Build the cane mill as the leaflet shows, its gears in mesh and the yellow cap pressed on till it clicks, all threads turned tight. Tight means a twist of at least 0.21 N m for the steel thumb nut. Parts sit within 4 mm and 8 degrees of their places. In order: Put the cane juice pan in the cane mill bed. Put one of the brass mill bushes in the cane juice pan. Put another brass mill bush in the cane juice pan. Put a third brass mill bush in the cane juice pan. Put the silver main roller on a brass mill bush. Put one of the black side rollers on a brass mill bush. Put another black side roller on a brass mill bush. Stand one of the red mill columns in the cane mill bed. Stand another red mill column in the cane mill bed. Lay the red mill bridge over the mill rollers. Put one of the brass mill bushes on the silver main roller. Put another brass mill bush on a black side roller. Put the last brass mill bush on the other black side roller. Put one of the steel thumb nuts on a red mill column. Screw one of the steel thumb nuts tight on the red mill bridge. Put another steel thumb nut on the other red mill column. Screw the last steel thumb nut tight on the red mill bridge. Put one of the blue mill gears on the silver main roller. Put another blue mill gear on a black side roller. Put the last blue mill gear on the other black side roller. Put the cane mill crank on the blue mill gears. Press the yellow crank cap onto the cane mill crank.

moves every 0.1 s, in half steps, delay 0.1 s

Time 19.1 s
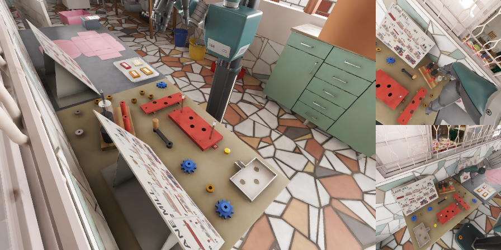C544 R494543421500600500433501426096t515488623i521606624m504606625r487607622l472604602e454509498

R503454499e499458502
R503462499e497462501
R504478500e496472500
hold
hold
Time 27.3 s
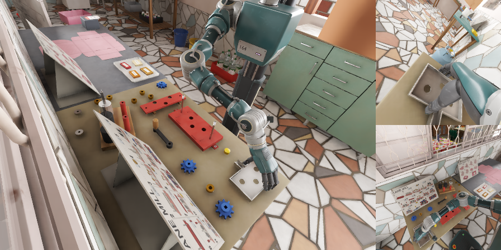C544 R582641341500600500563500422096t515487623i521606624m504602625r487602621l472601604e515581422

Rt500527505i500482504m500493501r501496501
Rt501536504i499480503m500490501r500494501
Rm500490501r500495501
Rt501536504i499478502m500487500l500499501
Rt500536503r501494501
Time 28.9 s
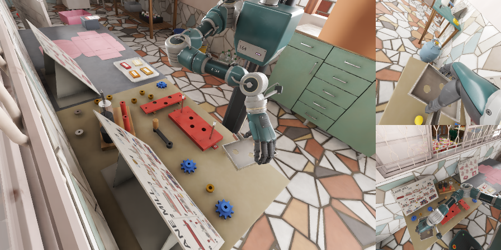C544 R568612354501600500528500404095t516490624i521600625m504600625r487600622l472595607e495568432

R419452581502568501500e451482547
R419452581503568499500e456482546
R419452581503568499500e460480543
R419450581502570501500t498536503i500480502r500496501e465478539
R419454581502568501500e472476536
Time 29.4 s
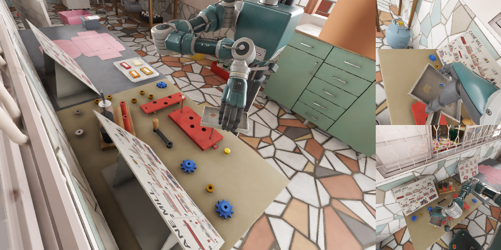C544 R547599375502600499468500405095t516490624i521600625m504600625r487600622l472595607e483564444

R420468579503568502500e464456541
R425490575504564500500e466432542
R444534557503548499500e472438539
R466576535502530501500e483468527
R485600516503516502500e493506510
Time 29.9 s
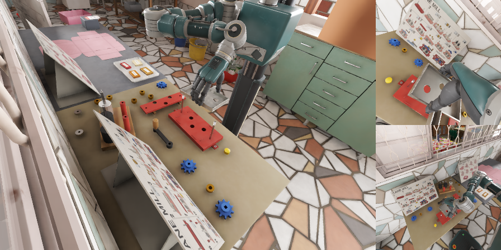C544 R529599393502600498425500433095t515490624i521600625m504600625r487601622l472595607e476552454

R494602506e502540504
R502602501e505556503
R502598501e507554504
R503584502500500500500e507544504
R503566502t500536503e505532503
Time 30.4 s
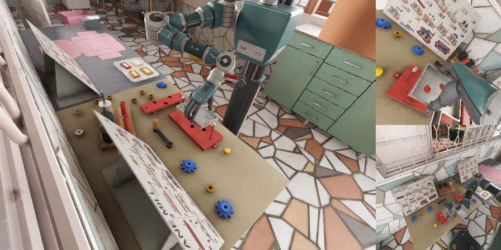C544 R527625394501600499422500437095t515490624i521600625m504600625r487601622l472595607e477564455

R503538499
R503512499
hold
hold
hold
hold
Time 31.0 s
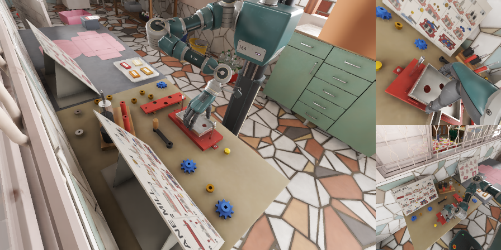C544 R527632394501600499422500437095t515490624i521600625m504600625r487601622l472595607e478566455

R503498499
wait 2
R506500494507500504500t501535503r499496500
R508500491512500508500
R508502491510500507500
R505504496
R502510501i500479502r500495501
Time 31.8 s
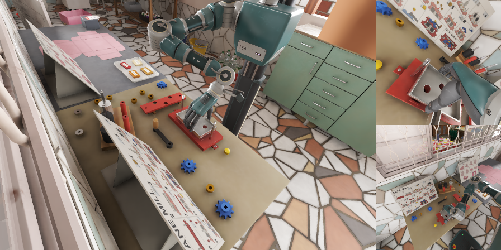C544 R528633393497600505422501437095t516490624i521600625m504600625r486600622l472595607e480566450

R501516503
R502516501
R503510499
R503504499
Rt499536504i500480502
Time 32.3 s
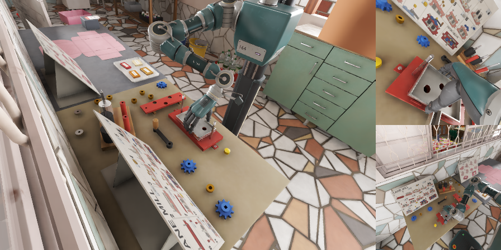C544 R528636393497600505422501437095t516489623i521599625m504600625r487600622l472595607e481568451

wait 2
R504496500
R504490500
R503484499
R502484501
R502488501
